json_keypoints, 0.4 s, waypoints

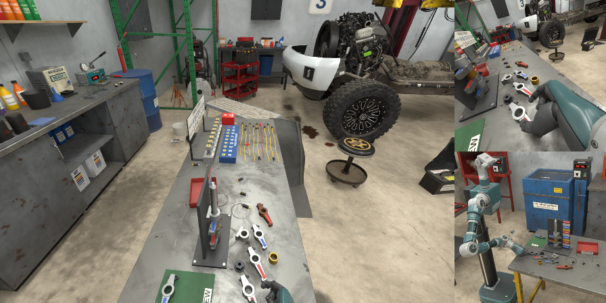R 401 -95 845, 50 57 -64, 76 -65 1, 26, tips 15 18 124, 15 75 125, 6 43 74, -10 40 66, -21 39 59. Base. Camera 141 -4 1508, 84 0 -54, 0 -100 0
{"arm": {"points": [340.4, -164.2, 922.3, 383.6, -80.3, 844.7, 418.2, -110.3, 845.2], "thumb": [15.0, 18.2, 124.1], "index": [15.2, 74.7, 125.1], "middle": [6.3, 43.2, 73.8], "ring": [-9.8, 40.1, 65.8], "little": [-21.1, 39.1, 59.4]}, "base": [0.0, 0.0, 0.000]}

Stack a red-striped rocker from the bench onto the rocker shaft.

{"arm": {"points": [354.5, -140.5, 893.2, 400.7, -57.9, 815.7, 435.3, -90.6, 816.1], "thumb": [15.1, 18.0, 124.1], "index": [15.2, 76.7, 125.1], "middle": [6.3, 43.2, 73.9], "ring": [-9.9, 40.0, 65.7], "little": [-21.6, 39.3, 59.0]}}
